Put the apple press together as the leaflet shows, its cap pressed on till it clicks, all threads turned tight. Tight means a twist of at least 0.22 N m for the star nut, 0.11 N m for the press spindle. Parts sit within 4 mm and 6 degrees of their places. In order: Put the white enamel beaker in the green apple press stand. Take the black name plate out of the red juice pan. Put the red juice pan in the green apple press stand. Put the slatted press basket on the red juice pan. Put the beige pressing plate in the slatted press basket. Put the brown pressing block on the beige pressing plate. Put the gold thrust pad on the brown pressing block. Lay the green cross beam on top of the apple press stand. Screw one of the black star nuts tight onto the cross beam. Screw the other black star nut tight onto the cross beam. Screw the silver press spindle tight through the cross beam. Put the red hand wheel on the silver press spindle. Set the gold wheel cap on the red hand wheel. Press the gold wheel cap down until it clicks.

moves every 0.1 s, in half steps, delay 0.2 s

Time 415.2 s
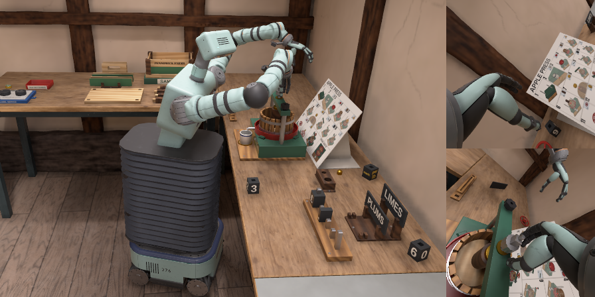C527 R572657695500600500543500591035t513516604i518564605m503563605e533628609 L600641758530594485415534541071t513503605i518419605m503419605e509632815

R455496504
R492494474t511512501m500501500
R510498473t506509500
Rt501503500
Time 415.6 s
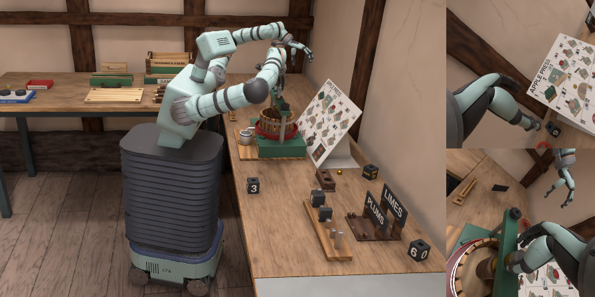C527 R565657697501600500543500590037t512513605i518563605m503563605e531626608 L598640759531594485415534541071t513503605i518419605m503419605e509631815

Rt499500500
R497496498t497499500
hold
hold
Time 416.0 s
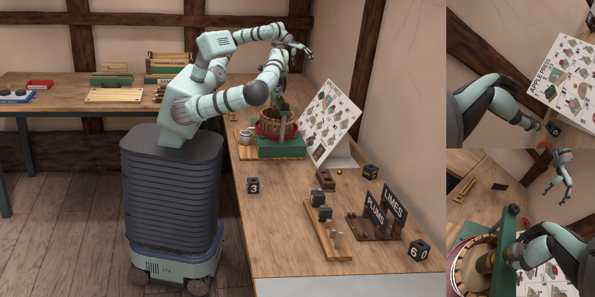C527 R566657696500600500543500590035t514516605i518563605m503564605e531626607 L599641758530594485415534541071t513503605i518419605m503419605e509631815

R486498522
R475498537
R469498502t501502500
R473498455
